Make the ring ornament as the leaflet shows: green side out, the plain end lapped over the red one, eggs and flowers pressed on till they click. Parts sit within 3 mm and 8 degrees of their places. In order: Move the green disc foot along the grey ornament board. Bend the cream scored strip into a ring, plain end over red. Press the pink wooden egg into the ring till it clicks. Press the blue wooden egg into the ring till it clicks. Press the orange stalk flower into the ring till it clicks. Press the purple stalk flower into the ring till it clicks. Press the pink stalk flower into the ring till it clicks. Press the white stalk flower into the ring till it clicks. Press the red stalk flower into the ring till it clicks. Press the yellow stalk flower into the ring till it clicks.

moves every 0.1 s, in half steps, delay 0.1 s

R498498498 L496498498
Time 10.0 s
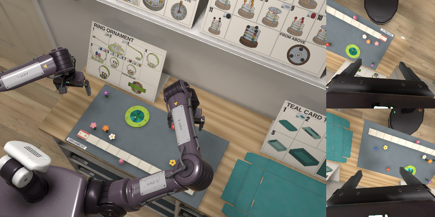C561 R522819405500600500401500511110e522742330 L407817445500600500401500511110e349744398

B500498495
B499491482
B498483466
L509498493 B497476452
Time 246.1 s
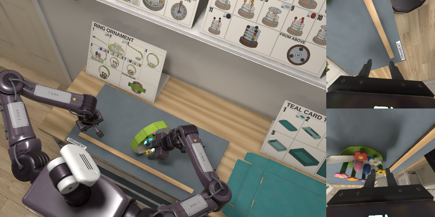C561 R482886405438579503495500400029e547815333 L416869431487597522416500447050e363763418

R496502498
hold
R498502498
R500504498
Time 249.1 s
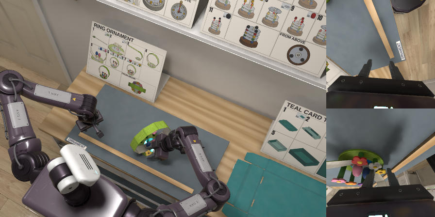C561 R482889405438578503495500400042e546816334 L416869431487597522416500447050e363763418

hold
hold
hold
R502496496
R510488497500500498500
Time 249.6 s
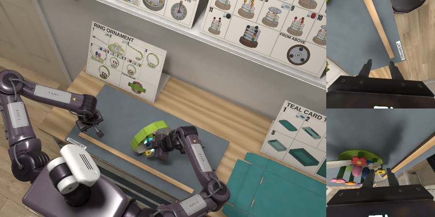C561 R482889405438578503495500400035e546816334 L416869431487597522416500447050e363763418

R522474496500500498515
R539450491
R556432480502498502500
R571436455500496504500e541450457
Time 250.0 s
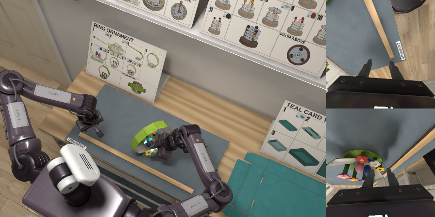C561 R487883404439579503495500400035e549813332 L416869431487597522416500447050e363763418

R581444432500494506500e548434443
R586454422499494508500e541440431
R586462418499494510500e531446430
R588472416499492508500e524444440
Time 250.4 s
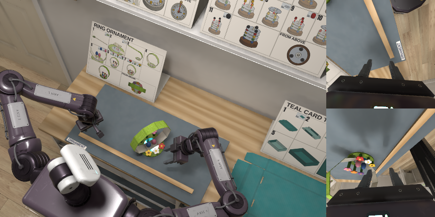C561 R504871392436577501498500400050e559801318 L416869430487597522415500447050e363763418

R590482416499492508500e518446449
R590492418499492508500e511450461
R580498426499494508500e506454474
R547500455e503472492
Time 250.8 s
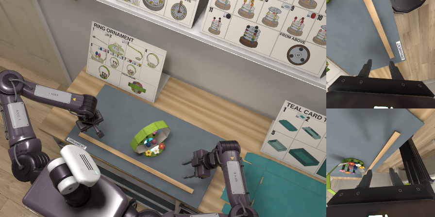C561 R524867374431572498504500400050e563789305 L416869430487597522416500447050e363763418

R513500485
hold
hold
hold
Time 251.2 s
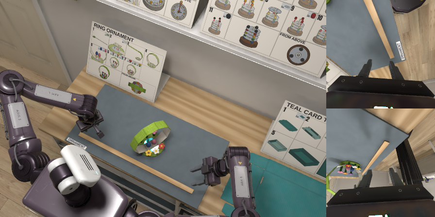C561 R531867368429571497505500400050e563785302 L416869430487597522415500447050e363763419

hold
hold
hold
hold
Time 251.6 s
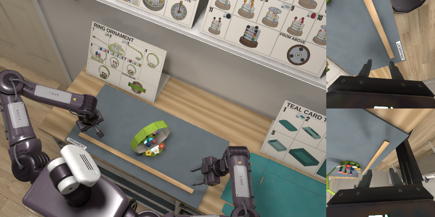C561 R530867368429571497505500400050e563785302 L416869430487597522415500447050e363763419

hold
hold
hold
hold
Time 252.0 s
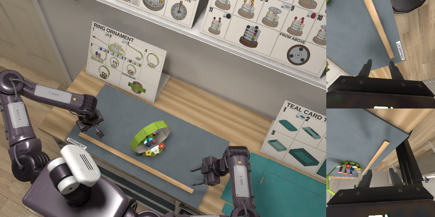C561 R530867368429571497505500400050e563785303 L416869430487597522416500447050e363763419

done
